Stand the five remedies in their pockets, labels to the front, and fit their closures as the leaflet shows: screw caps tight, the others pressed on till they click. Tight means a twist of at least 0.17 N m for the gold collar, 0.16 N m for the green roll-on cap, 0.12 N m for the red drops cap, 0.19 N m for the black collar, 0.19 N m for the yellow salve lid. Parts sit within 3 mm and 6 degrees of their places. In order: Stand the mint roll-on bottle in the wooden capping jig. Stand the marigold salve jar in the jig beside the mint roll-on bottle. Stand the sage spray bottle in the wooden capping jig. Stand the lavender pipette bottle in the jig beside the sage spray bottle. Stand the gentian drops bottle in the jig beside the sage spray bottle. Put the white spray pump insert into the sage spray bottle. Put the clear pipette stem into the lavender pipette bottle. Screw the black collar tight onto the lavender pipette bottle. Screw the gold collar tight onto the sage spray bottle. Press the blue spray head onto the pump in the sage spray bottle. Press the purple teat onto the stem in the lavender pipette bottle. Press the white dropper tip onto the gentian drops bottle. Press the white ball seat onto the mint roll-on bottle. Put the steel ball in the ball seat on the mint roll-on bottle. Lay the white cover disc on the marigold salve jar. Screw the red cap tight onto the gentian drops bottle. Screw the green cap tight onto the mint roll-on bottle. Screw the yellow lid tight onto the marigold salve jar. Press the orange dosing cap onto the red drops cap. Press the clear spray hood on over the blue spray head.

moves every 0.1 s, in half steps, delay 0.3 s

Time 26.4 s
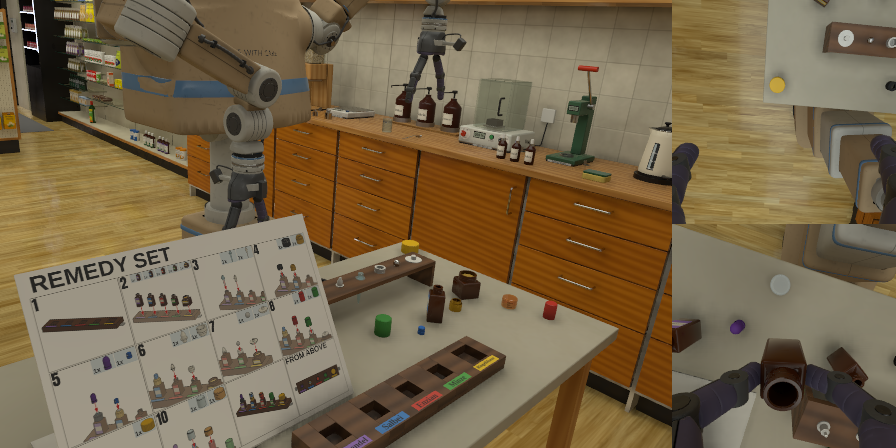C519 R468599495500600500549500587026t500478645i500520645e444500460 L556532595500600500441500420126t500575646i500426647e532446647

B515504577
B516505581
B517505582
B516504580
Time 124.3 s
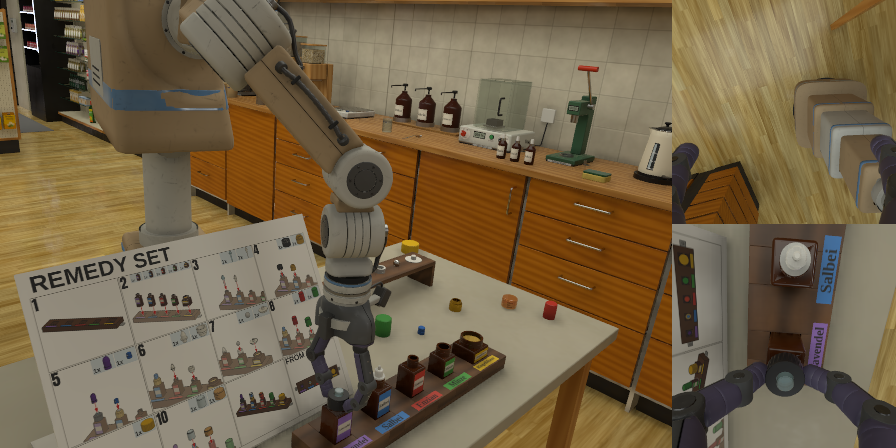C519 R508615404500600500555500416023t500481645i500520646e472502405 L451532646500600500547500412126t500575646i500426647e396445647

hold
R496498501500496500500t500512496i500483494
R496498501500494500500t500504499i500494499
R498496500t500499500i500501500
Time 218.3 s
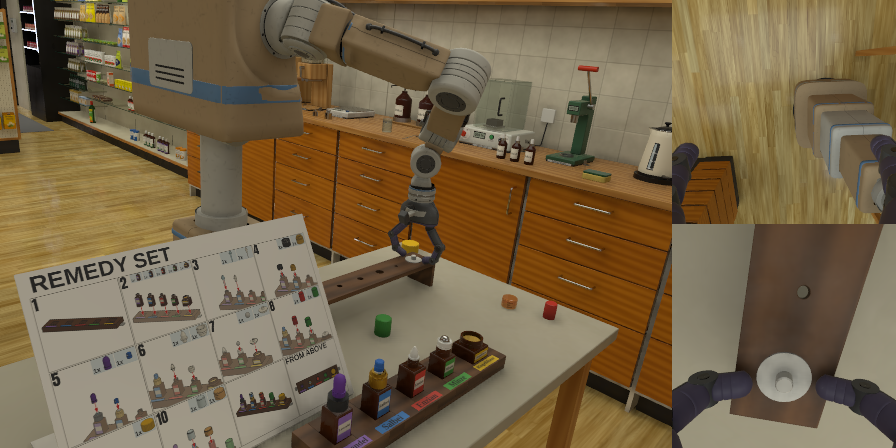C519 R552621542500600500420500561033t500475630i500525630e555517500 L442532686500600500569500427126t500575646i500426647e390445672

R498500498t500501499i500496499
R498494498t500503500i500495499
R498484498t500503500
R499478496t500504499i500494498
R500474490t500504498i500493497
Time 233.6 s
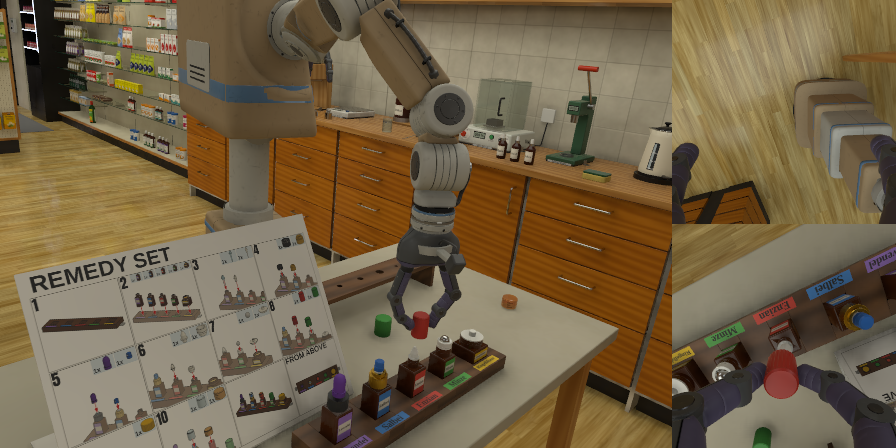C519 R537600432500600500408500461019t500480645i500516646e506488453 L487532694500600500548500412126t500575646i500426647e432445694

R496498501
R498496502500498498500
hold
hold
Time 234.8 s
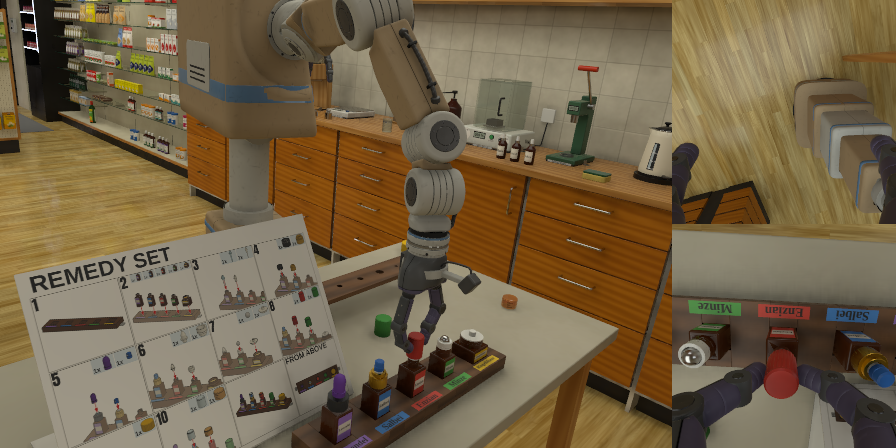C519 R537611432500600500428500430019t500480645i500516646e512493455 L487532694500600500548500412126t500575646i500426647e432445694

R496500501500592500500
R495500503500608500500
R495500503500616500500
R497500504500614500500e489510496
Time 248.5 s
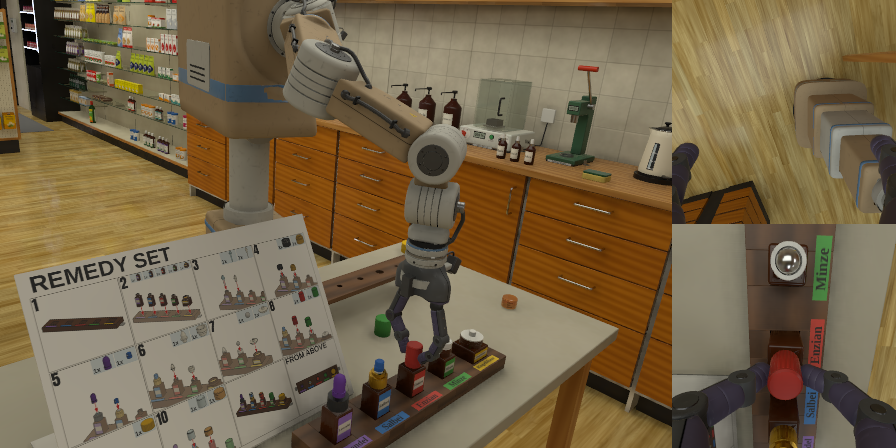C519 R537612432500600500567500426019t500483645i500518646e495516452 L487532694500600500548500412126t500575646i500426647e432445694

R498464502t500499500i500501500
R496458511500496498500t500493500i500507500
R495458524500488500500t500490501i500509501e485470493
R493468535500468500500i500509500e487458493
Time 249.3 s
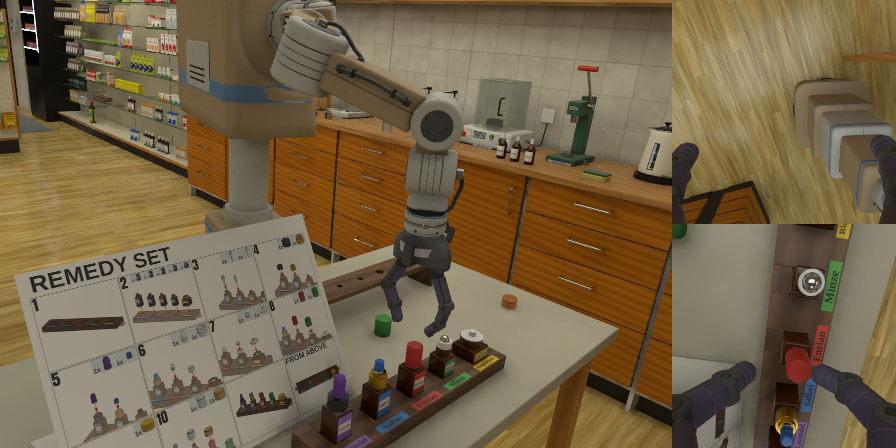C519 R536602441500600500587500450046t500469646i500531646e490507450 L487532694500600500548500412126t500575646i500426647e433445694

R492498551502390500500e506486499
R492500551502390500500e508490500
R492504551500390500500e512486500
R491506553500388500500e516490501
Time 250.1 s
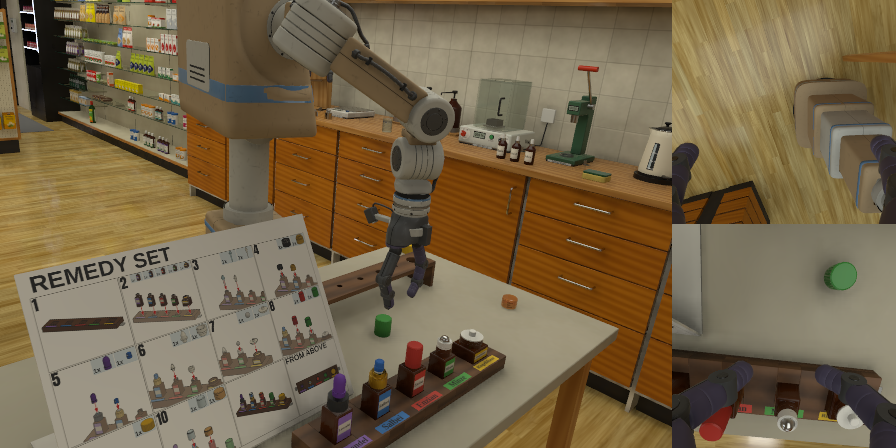C519 R533604463499600500541500591047t500468646i500532646e493500450 L487532694500600500548500412126t500575646i500426647e433445694

R492518549500388500500e536502505
R492520547500390500500e541502508
R491524545502388500500e543504509
R492528539502392500500e558500516
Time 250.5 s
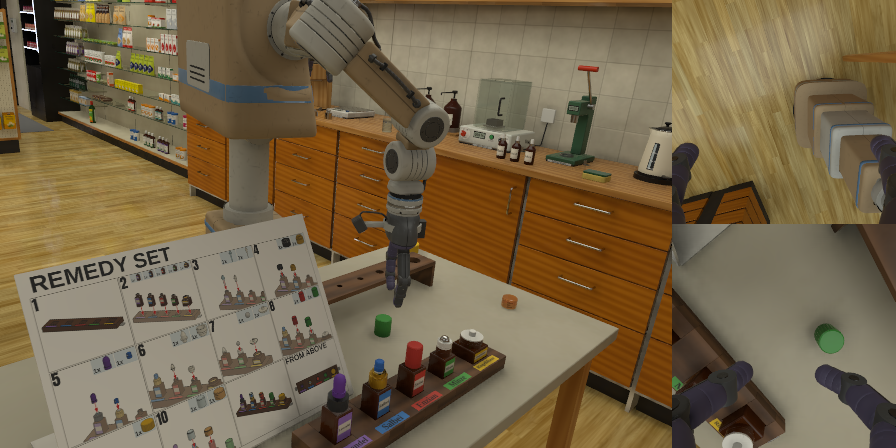C519 R532608474499600500459500591047t500468646i500532646e500500451 L487532694500600500548500412126t500575646i500426647e433445694

R495532536500398498500e569498522
R494538529500420498500e565508523
R494540521500440500500e555516521
R495532513500464500500
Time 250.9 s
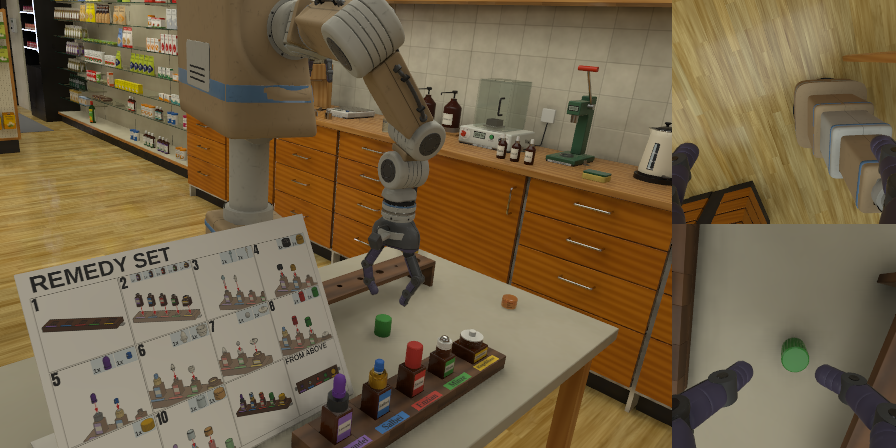C519 R531614482499600500410500543047t500468646i500532646e513500454 L487532694500600500548500412126t500575646i500426647e432445694

R497522505500486498500
R498512502500496498500
hold
R496496501500500500500
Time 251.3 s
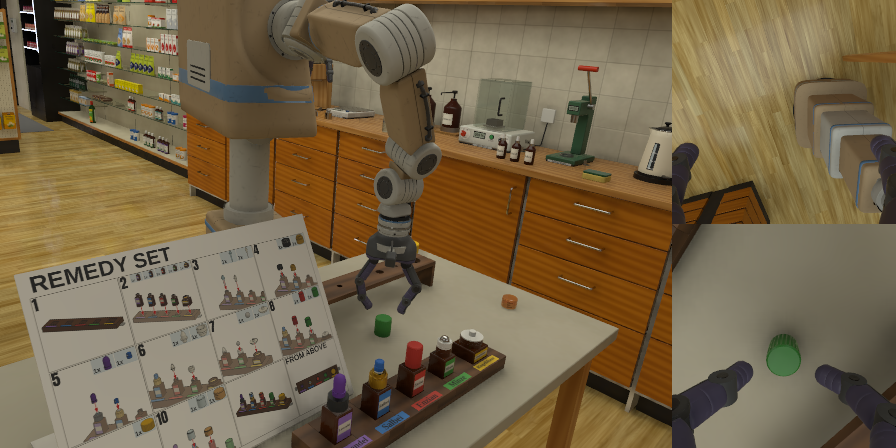C519 R531622485499600500401499514047t500468646i500532646e521503458 L487532694500600500548500412126t500575646i500426647e432445694

hold
R498500500t500504500i500496500
R498510500t500504499i500494499
R498520502t500503500i500497500
R498526502t500505499i500492499
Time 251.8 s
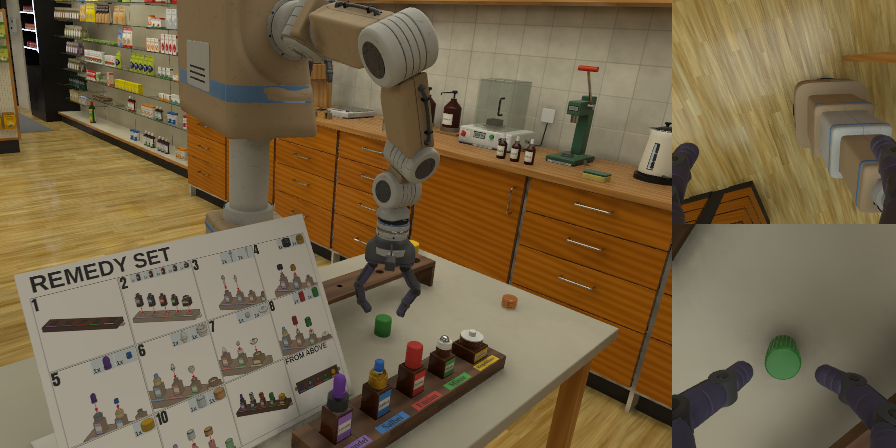C519 R531623485500600500401500514043t500470646i500530646e522504459 L487532694500600500548500412126t500575646i500426647e432445694

R498524502t500503501i500497501
R498518500t500504501i500496501
R498510502t500504501i500496501
Rt500505500i500495500
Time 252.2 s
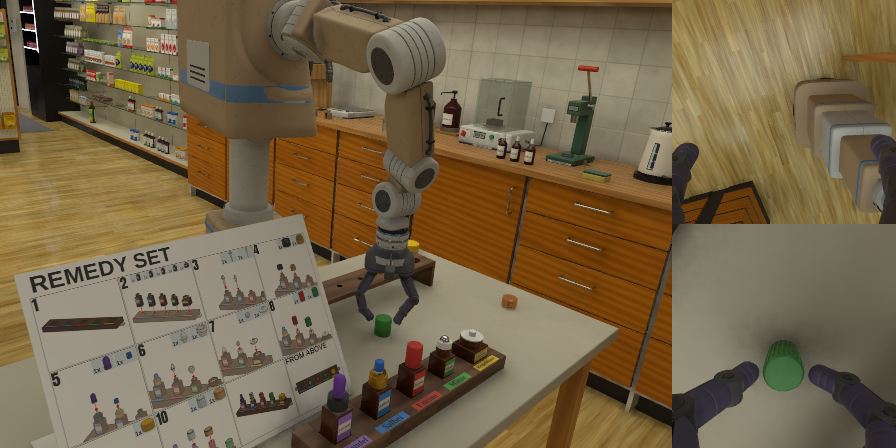C519 R531629485499600500401499514033t500475645i500524646e526507461 L487532694500600500548500412126t500575646i500426647e432445694

Rt500502499i500499499
Rt500507498i500490497
Rt500513495i500481493
R498496500t500517494i500475490
R498492500
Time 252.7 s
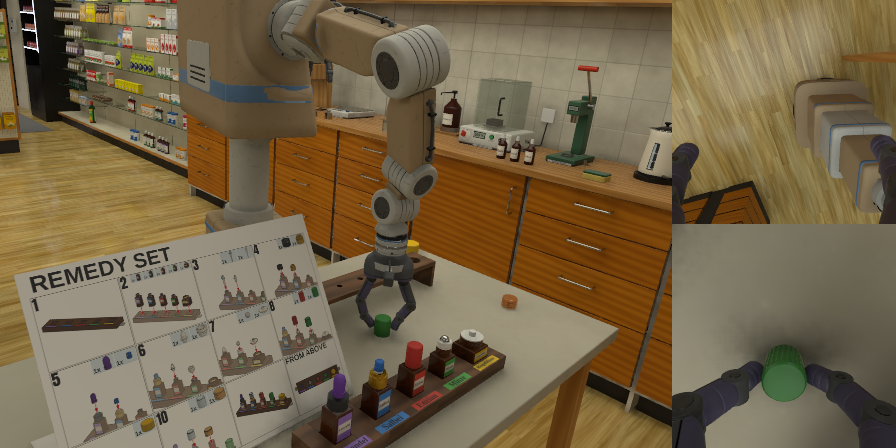C519 R531630485500600500401500514029t500478646i500523647e527508462 L487532694500600500548500412126t500575646i500426647e432445694

R498480500500498498500t500517494i500476490
R500464498500492498500
R504442489500474500500t500516494
R511424476500456502500
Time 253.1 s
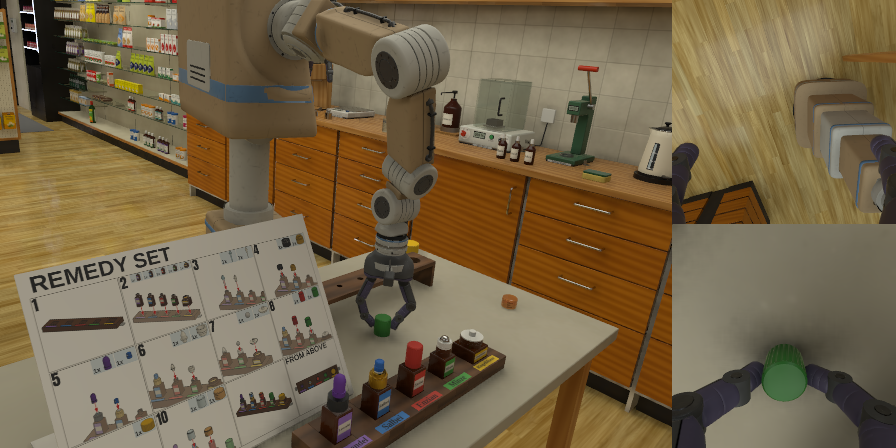C519 R531629485500600500401500514026t500479646i500521646e526507461 L487532694500600500548500412126t500575646i500426647e432445694

R522414453500442500500e436448473
R534412431500434500500
R544424413500432500500
R550442404500434500500
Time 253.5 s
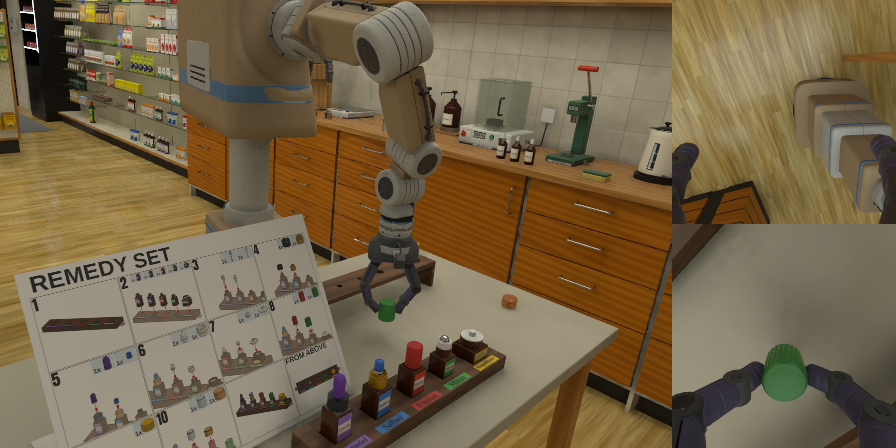C519 R533616481500600500401500490026t500479646i500521646e514497455 L487532694500600500548500412126t500575646i500426647e432445694

R550462404498432500500
R544480411498434500500
R537496426498438500500
R528508444498444500500
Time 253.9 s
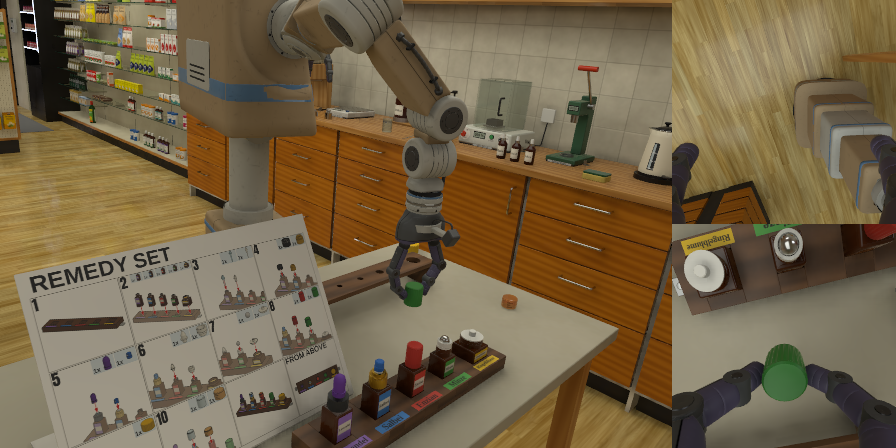C519 R543602462500600500418501443026t500479646i500521646e507490453 L487532694500600500548500412126t500575646i500426647e433445694

R515516468498462500500
R505516487498484500500
R499510496498494500500
hold
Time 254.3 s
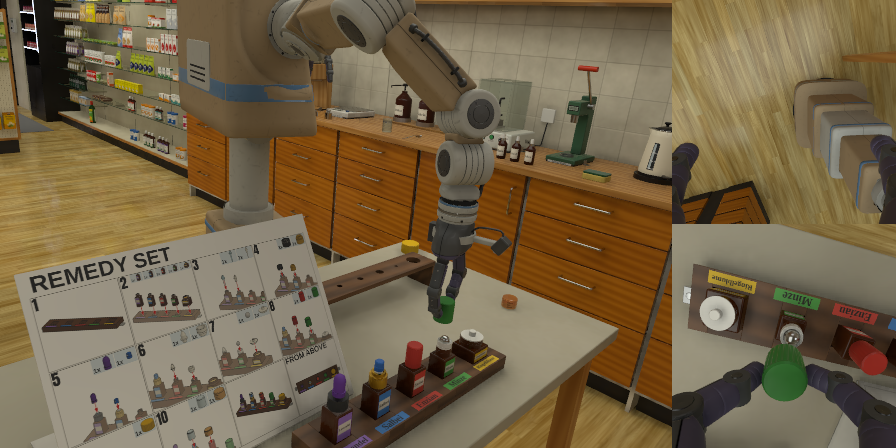C519 R551602447500600500450500413026t500479646i500521646e513493455 L487532694500600500548500412126t500575646i500426647e432445694

hold
hold
R498502502
R496508501500502498500
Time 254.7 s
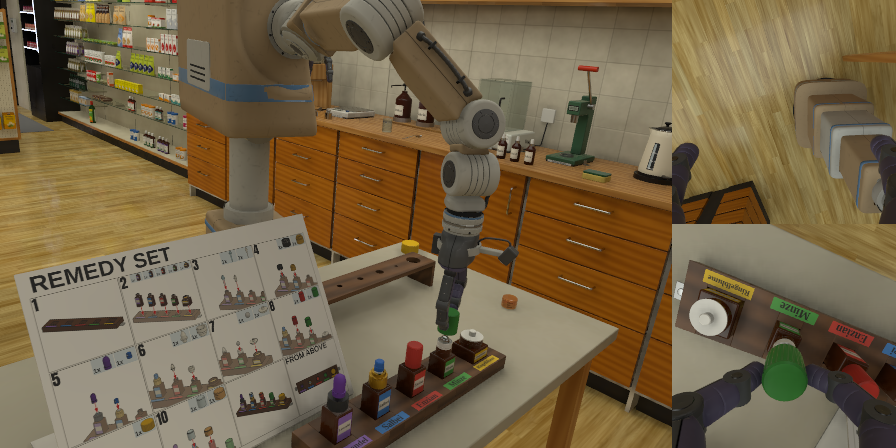C519 R552605446500600500455500411026t500479646i500521646e515494455 L487532694500600500548500412126t500575646i500426647e432445694

R496514501
R496518501
R498526502
R498528502
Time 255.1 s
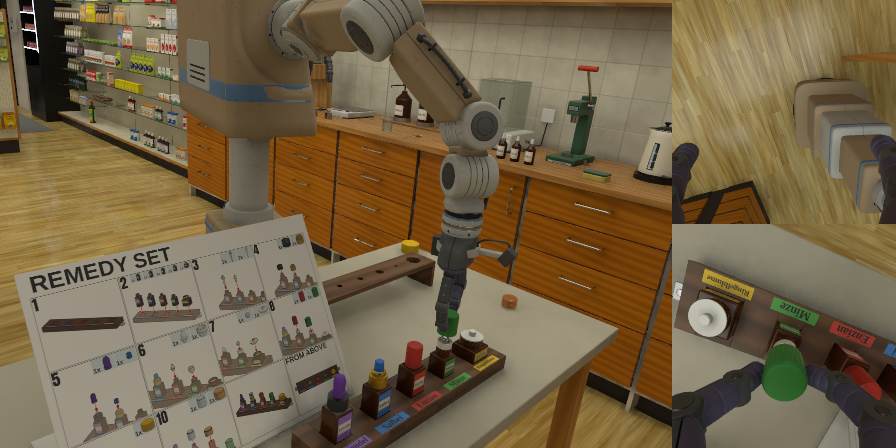C519 R551606446500600500454500411026t500479646i500521646e515494455 L487532694500600500548500412126t500575646i500426647e432445694

R496522501
R496512499500504500500
R498504502500532500500
R498498502500564500500
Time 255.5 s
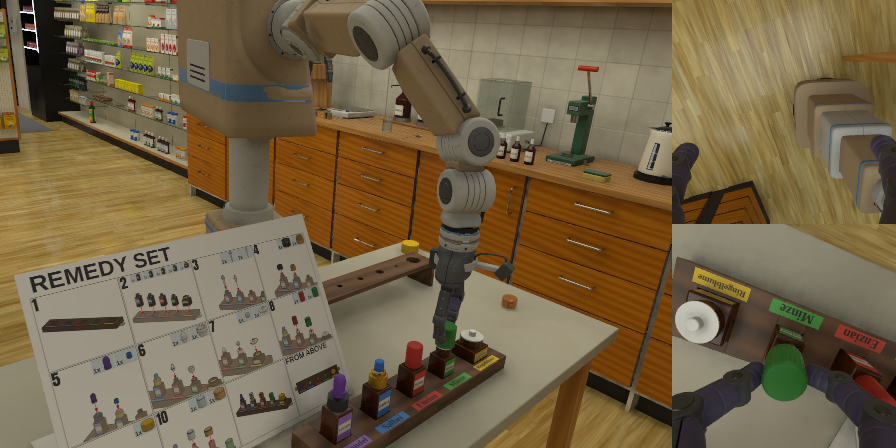C519 R551613446500600500454500411026t500479646i500521646e518498457 L487532694500600500548500412126t500575646i500426647e432445694

R498498502500588498500
R500500502500604498500e496510497
R500500502500610500500
R498498500500612500500
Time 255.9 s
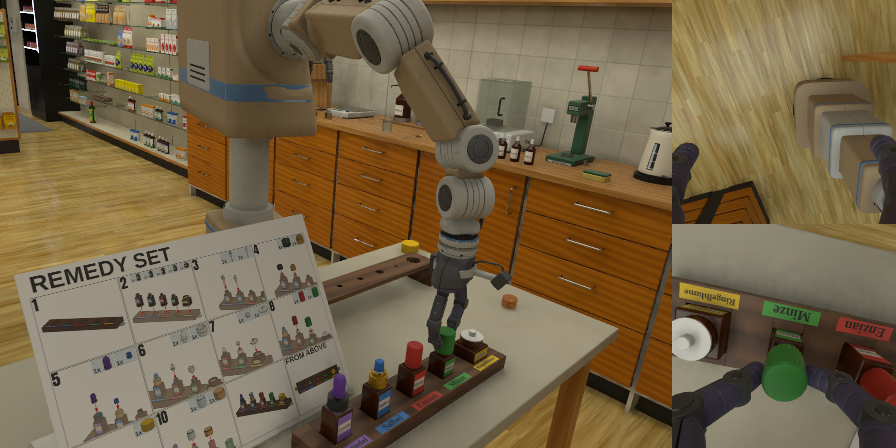C519 R551614446500600500422500438025t500479646i500521646e519498457 L487532694500600500548500412126t500575646i500426647e432445694

R498498500500612500500
R498498500500610500500
R498498502500610500500
R498498502500612500500
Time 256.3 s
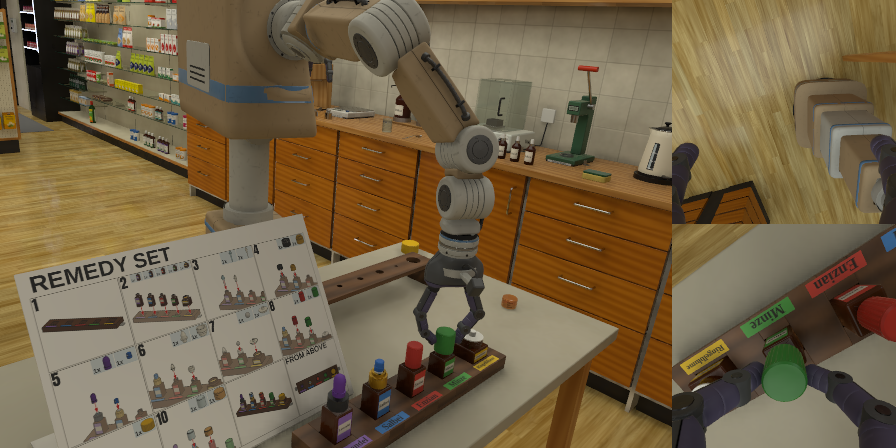C519 R552614446500600500400501505025t500479646i500521646e518499457 L487532694500600500548500412126t500575646i500426647e432445694

R498500500500612500500
R498500500500610500500e496510499 Le502500500
R496498499500610498500
R496498501500610498500
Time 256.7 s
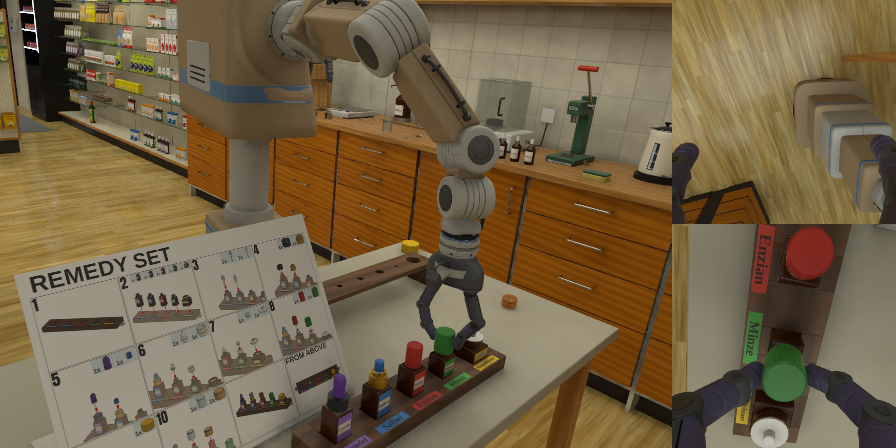C519 R552614446500600499437500578025t500479646i500521646e518500457 L487532694500600500548500412126t500575646i500426647e432445694

R496498501502608500500
R496498501502608500500
R498500502500610500500
R496500501500610500500
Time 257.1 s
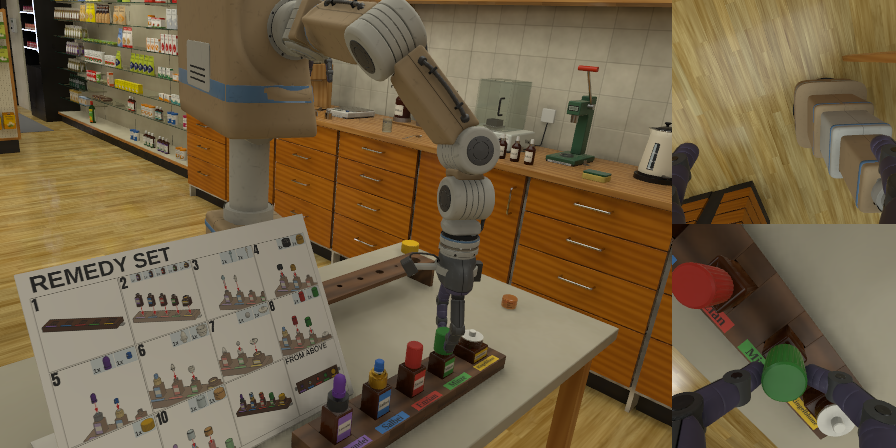C519 R552614446500600499514501599025t500479646i500521646e517501456 L487532694500600500548500412126t500575646i500426647e432445694

R496498501500610500500
R498498502500612500500
R498500502500610498500
R498500502500610498500
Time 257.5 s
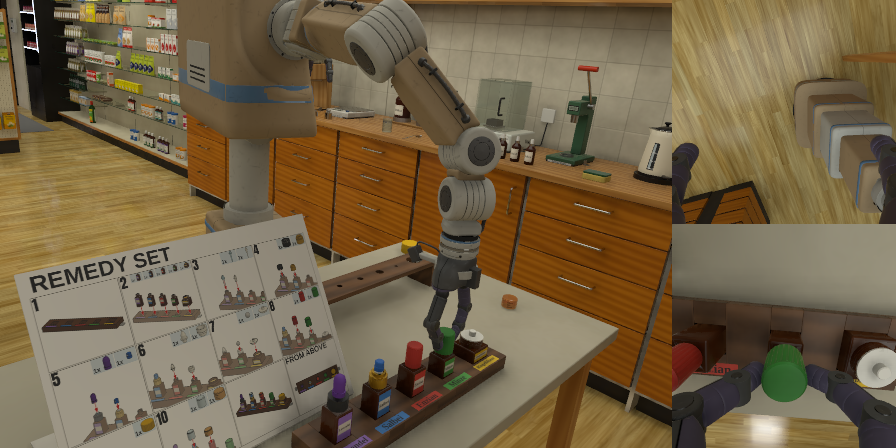C519 R552614445500600499583501556025t500479646i500521646e517501456 L487532694500600500548500412126t500575646i500426647e432445694

R496498501502612500500
R497498504502606500500
R497498504500580500500
R498498502500554498500
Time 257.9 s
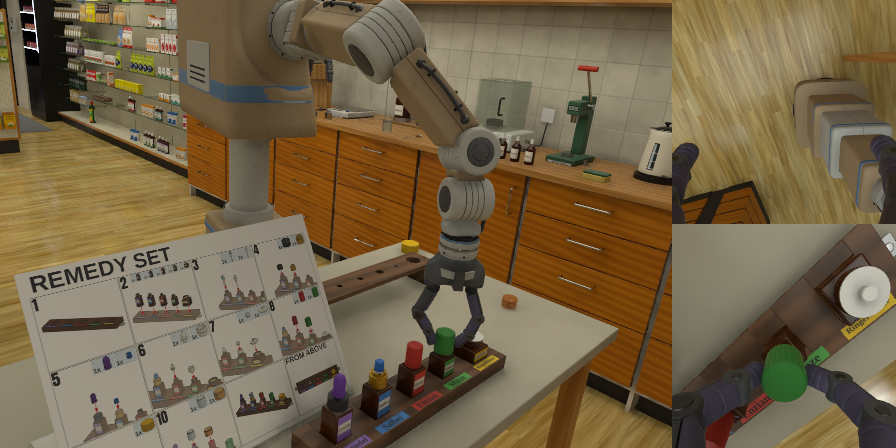C519 R551614445499600500594501466025t500479646i500521646e516502456 L487532694500600500548500412126t500575646i500426647e432445694

R498498502500528498500
hold
hold
R498498502500496500500t500512496i500482494
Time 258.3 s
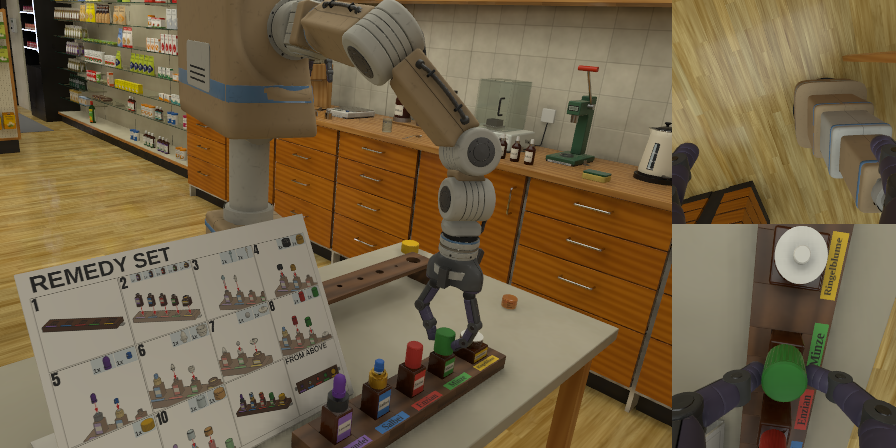C519 R551614445500600500571500430025t500479646i500521646e516502456 L487532694500600500548500412126t500575646i500426647e432445694

R498498502500494500500t500504499i500494499
Rt500499500i500501500
R498498502500492500500t500497500i500503500
R498498502500466500500t500495500i500504500
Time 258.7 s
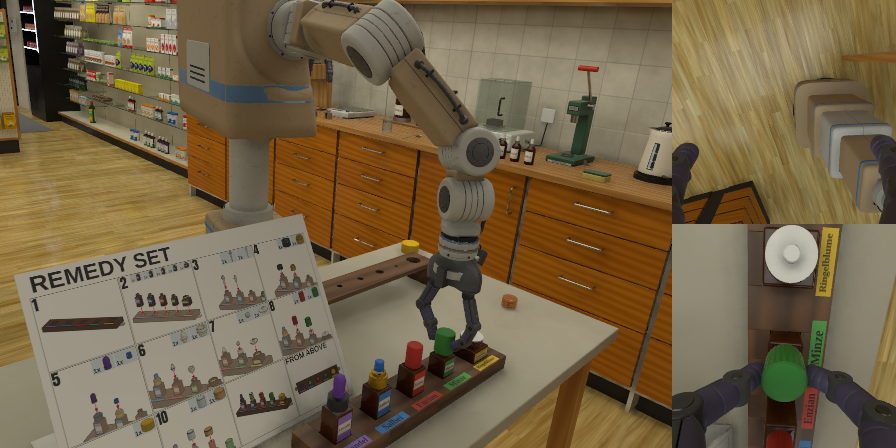C519 R551614446500600500571500430026t500479646i500522646e516502456 L487532694500600500548500412126t500575646i500426647e432445694

R498498502500438500500
R498496502500416500500
R498496502500402498500t500499500
R498496502500398498500t500499500i500501500
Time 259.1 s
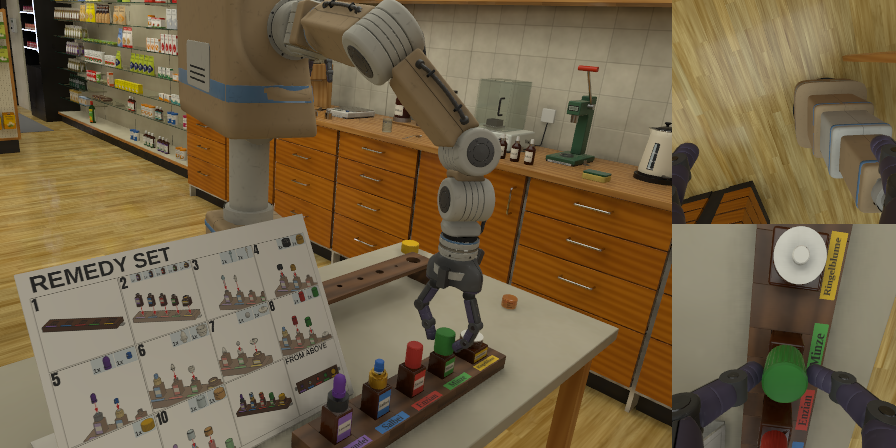C519 R551614446499600500582501443034t500475646i500525647e516502456 L487532694500600500548500412126t500575646i500426647e432445694

R498494502500396500500
R498494502500394500500
R498496502500396500500
R498496502500394500500
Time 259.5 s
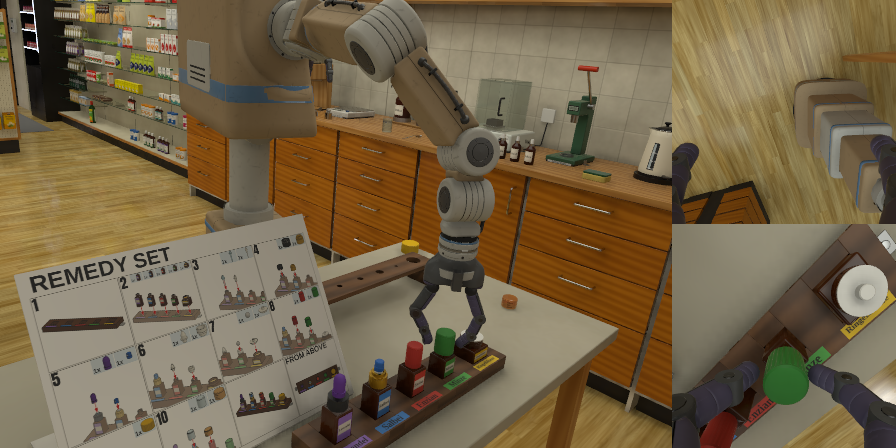C519 R551614446500600500599500513037t500473646i500527647e517501456 L487532694500600500548500412126t500575646i500426647e432445694

R498496502500394500500
R498496500500398500500
R498496500500396500500
R498496502498396498500
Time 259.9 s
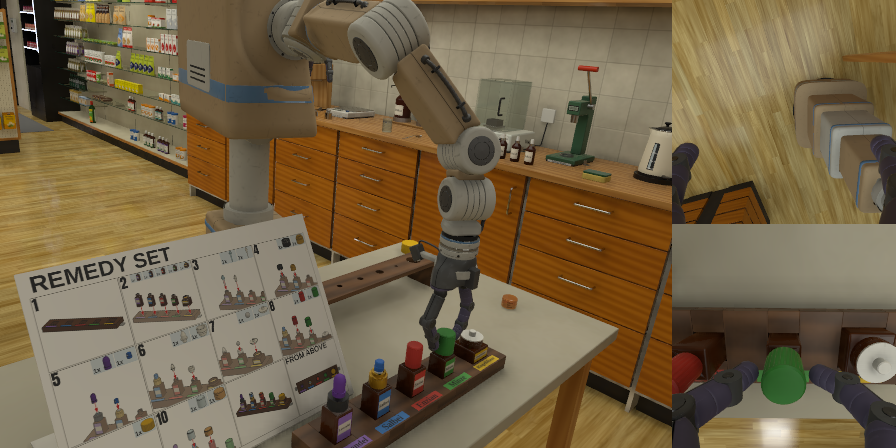C519 R552614446499600500560500580038t500472646i500527647e518500457 L487532694500600500548500412126t500575646i500426647e432445694

R498496502498394498500
R498496500500396500500e500504500 Le502500500
R498498502500396500500
R498498502500396500500
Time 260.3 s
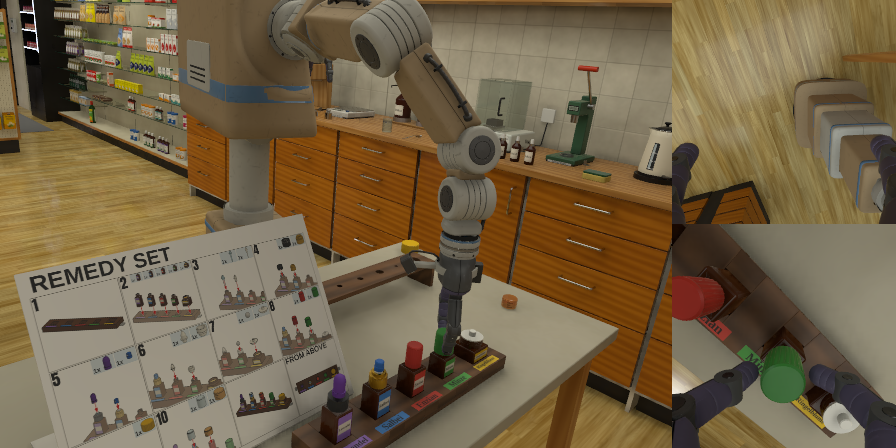C519 R552614446500600500486500599038t500472646i500527647e519499457 L487532694500600500548500412126t500575646i500426647e432445694

R496496501498394500500
R498496500500394500500
R498496500500400500500t500505500i500495500
R498496502500422500500
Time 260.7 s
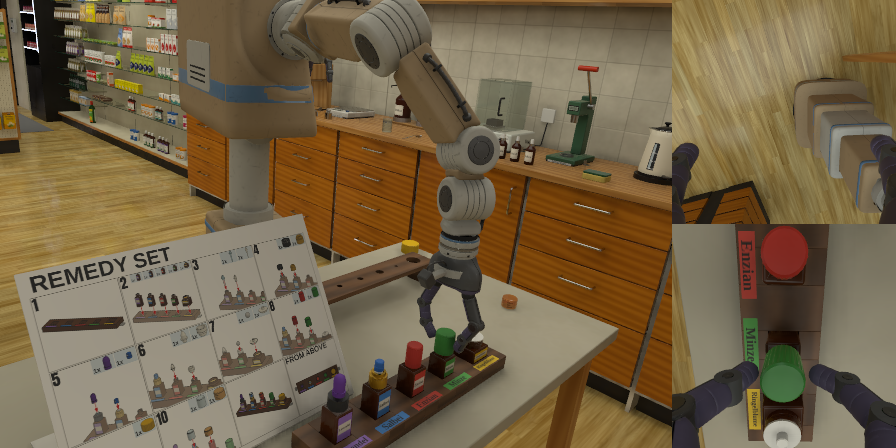C519 R552614446500600500420500559038t500472646i500527647e519499457 L487532694500600500548500412126t500575646i500426647e432445694

R498496502500448498500t500505500i500495500
R496498501500474500500t500505500i500495500
Rt500503499i500495499
Rt500509497i500486496
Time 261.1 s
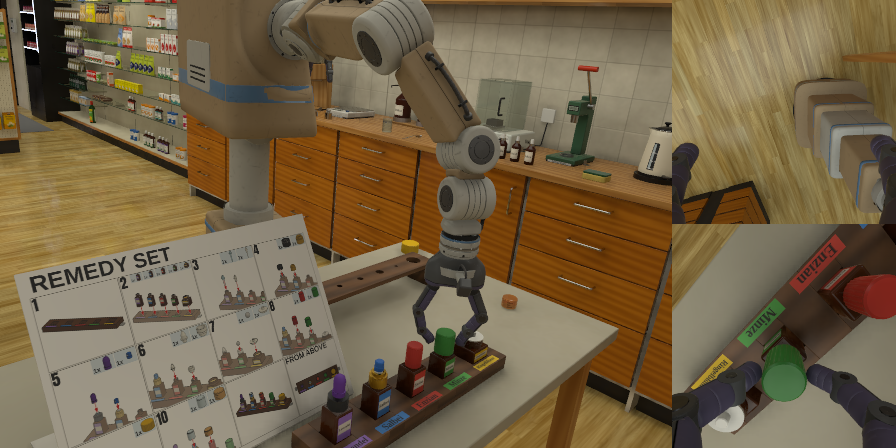C519 R552614446500600500400500498030t500476646i500523647e519498457 L487532694500600500548500412126t500575646i500426647e432445694

R498496500500506498500t500515494i500478491
R498498500500532498500t500516494i500476490
R498498502500560500500t500517494i500476490
R498498502500584500500
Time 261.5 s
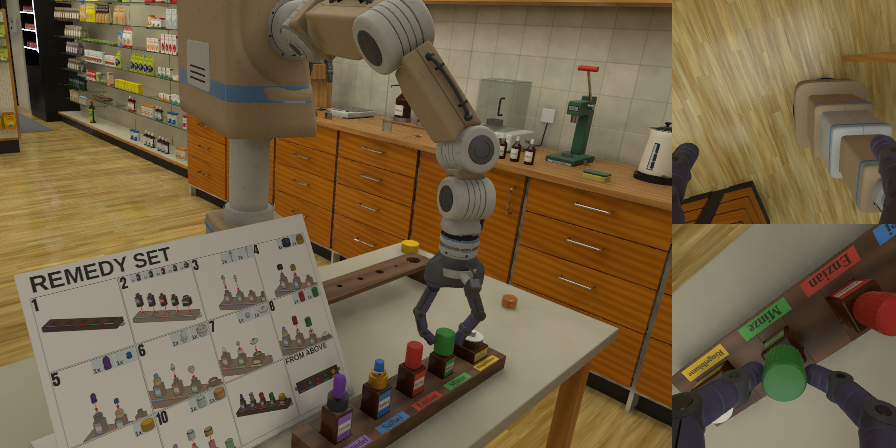C519 R552614446500600500400500491027t500478646i500521647e519498457 L487532694500600500548500412126t500575646i500426647e432445694

R498498500500598500500
R498498500500606500500
R496498501500606500500e496510497
R496498501500606500500
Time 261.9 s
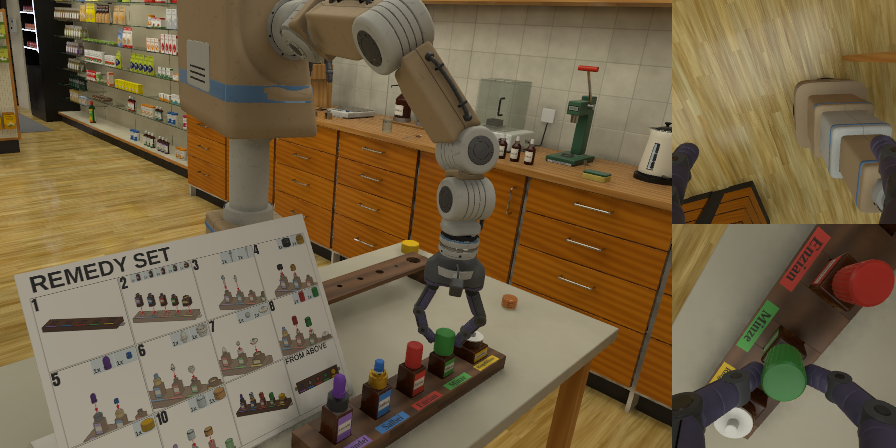C519 R552614446500600500409500540026t500479646i500521646e519499457 L487532694500600500548500412126t500575646i500426647e432445694

R496498501500606500500
R496498501500604500500
R498498502500606500500
R498498502500606500500
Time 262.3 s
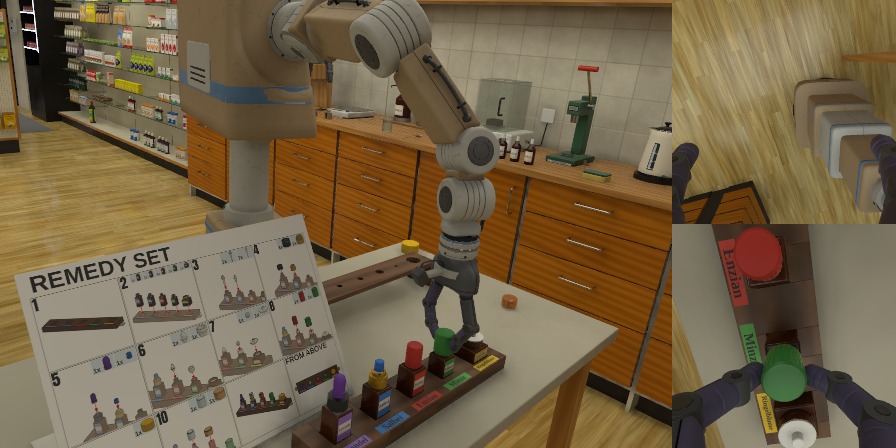C519 R552614446500600500464500593026t500479646i500521646e518500457 L487532694500600500548500412126t500575646i500426647e432446694

R496498501502606500500
R496498501502606500500
R498498502500606500500
R498498502500606500500
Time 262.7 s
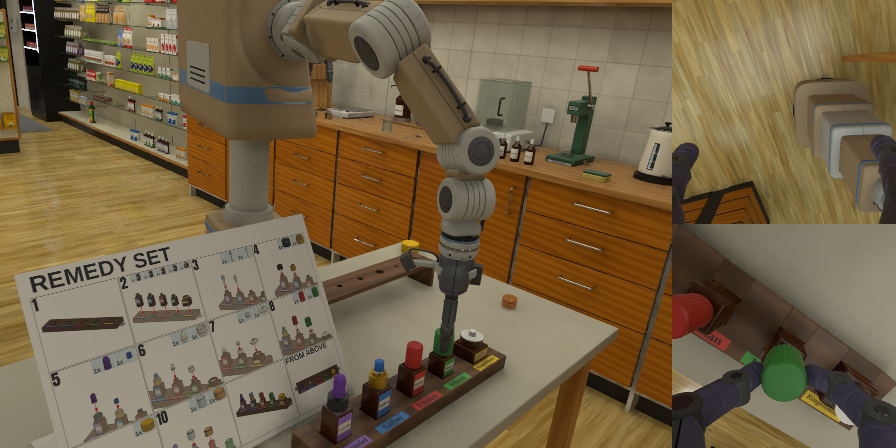C519 R552614446500600500551500586026t500479646i500521646e518500457 L487532694500600500548500412126t500575646i500426647e432446694

R498498502500606500500
R498498502500604500500e495508497 Le502498498
R498498502500606498500
R498498502500604498500
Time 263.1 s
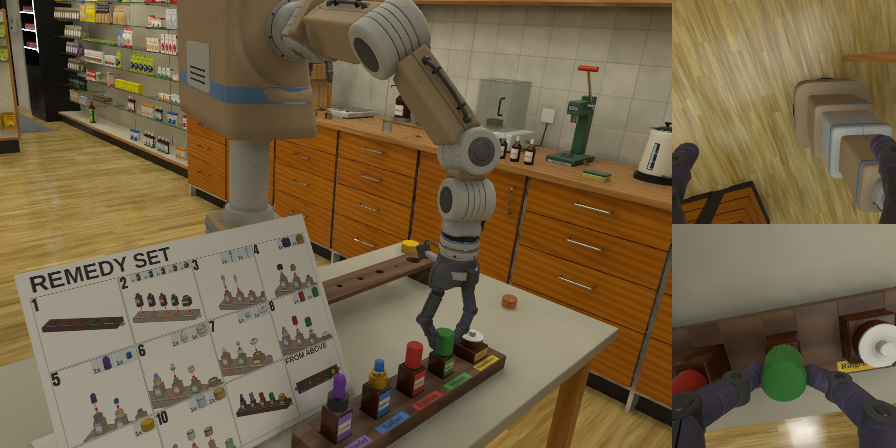C519 R552614446499600500594501533026t500479646i500521646e518500457 L487532694500600500548500412126t500575646i500426647e432446694

R496498501500600500500
R498498502500578500500
R498498502500552500500
R498498502500526500500
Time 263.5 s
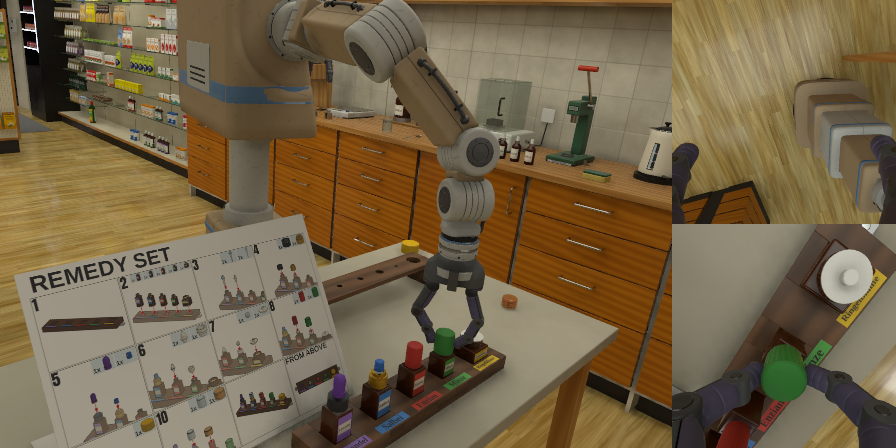C519 R552614446500600500590500456026t500479646i500521646e516501456 L487532694500600500548500412126t500575646i500426647e432445694

R498498502500508500500
hold
hold
R498498502500496500500t500508497i500488496
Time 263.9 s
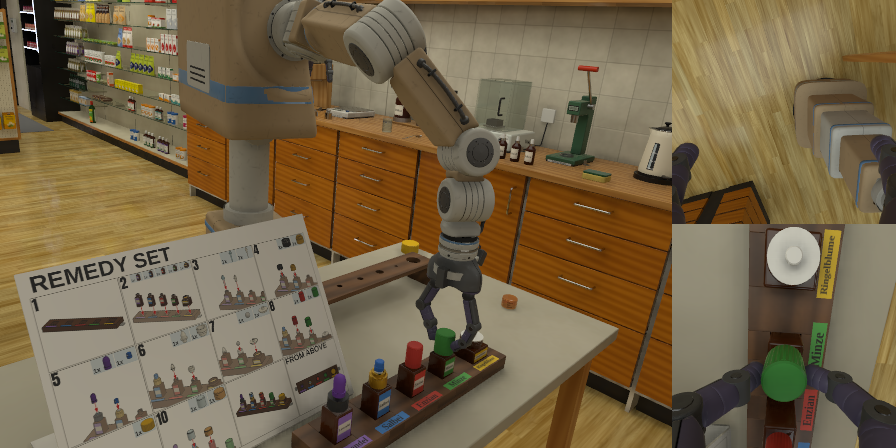C519 R552615446500600500570500429026t500479646i500521646e516502456 L487532694500600500548500412126t500575646i500426647e432445694

R498498502500494500500t500501500i500499500
Rt500498500i500502500
R498498502500494500500t500496500i500503500
R498498500500468500500t500495500i500503500
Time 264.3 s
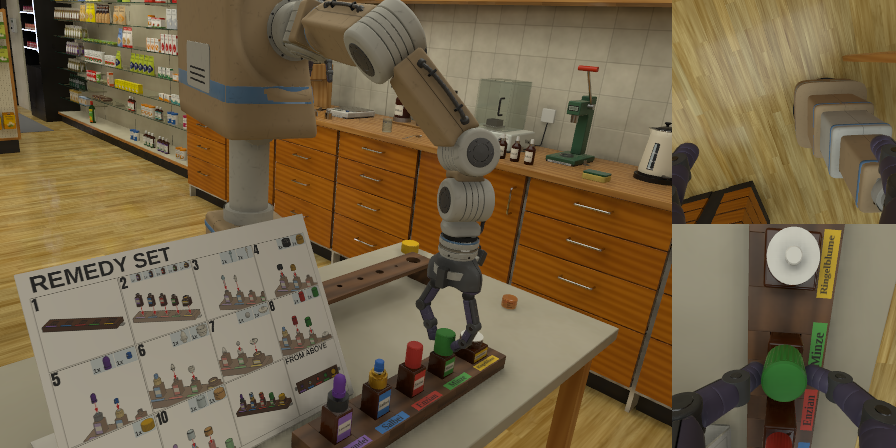C519 R552615446500600500572500430027t500478646i500522646e517502456 L487532694500600500548500412126t500575646i500426647e432445694

R498496500500436500500t500497500
R496496499500412500500t500498500i500502500
R498496502500398498500i500502500
R498496502500390498500t500499500
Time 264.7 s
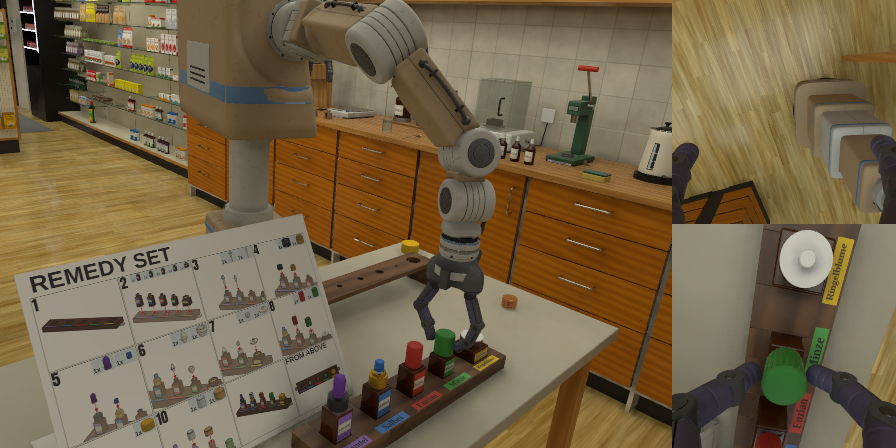C519 R552615446499600500587501451035t500473646i500525646e517501456 L487532694500600500548500412126t500575646i500426647e432445694

R496496501500388500500
R498496502500388500500
R498496502500388500500
R498496500500386500500
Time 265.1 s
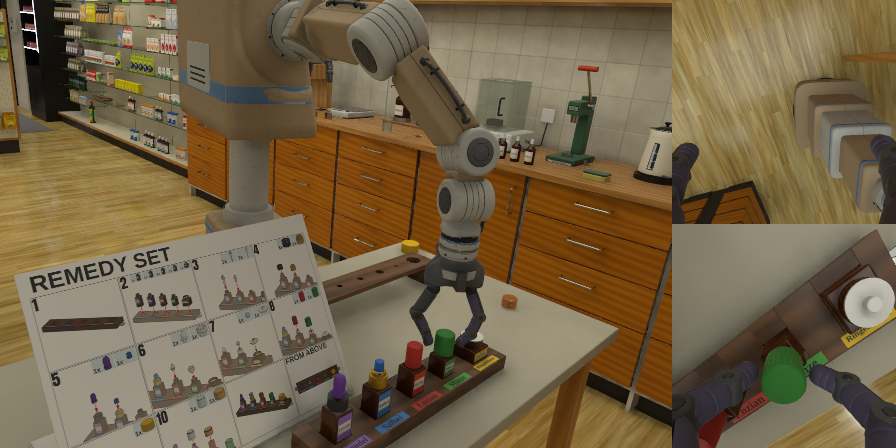C519 R552615446500600500596500528038t500472646i500527646e518500456 L487532694500600500548500412126t500575646i500426647e432445694

R496496499498388500500
R496496501498390500500e498502500 Le502498498
R498496502500392500500
R498496500500392500500
